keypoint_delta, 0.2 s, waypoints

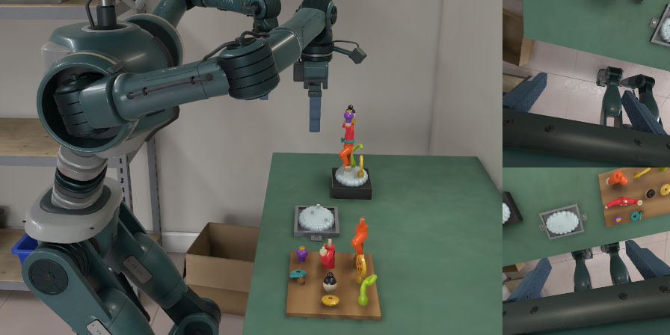R 126 415 1324, 0 100 0, -9 0 -100, 110. L 32 451 1683, 0 100 0, -9 0 -100, 110. Base. Camera 702, 0 37 93, 100 1 0

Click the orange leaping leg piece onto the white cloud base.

R500500499499499500499500500 L500500499499499501499499501 B510515505
